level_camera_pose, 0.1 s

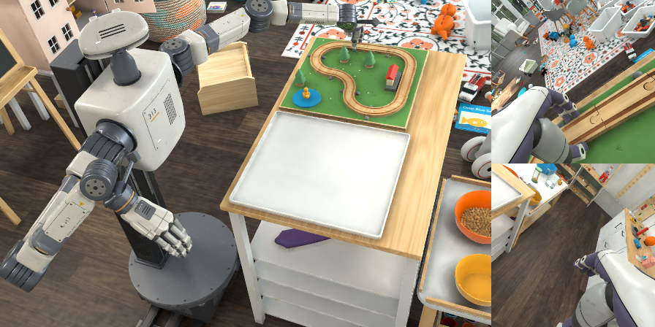R -315 996 723, 0 100 0, 93 0 -38, 96, tips 15 -12 123, 21 106 124, 4 106 125, -13 107 122, -28 104 102. L 279 1241 1764, 0 100 2, -37 2 -93, 35, tips 15 -22 124, 24 -72 125, 6 -72 125, -10 -43 56, -22 -42 50. Base. Camera 2069, -9 72 68, 99 13 0
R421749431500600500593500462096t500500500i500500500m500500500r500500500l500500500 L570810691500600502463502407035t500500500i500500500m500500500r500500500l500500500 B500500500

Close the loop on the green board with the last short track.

L570810691500600502463502407020t500496499i499503499m500503499l501501501
